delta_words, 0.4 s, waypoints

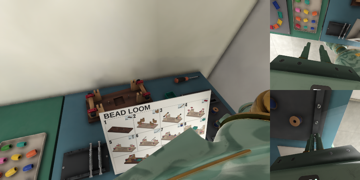R 405 571 188, 0 100 0, 56 0 -83, 8. L -422 299 25, 3 100 -6, 98 -2 18, 32. Base. Head -31 50. Camera 609, 0 77 64, 100 0 0

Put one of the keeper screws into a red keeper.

R left 30 up 112 away 116 ccw 23 close 8 L right 0 B500500500 E500500
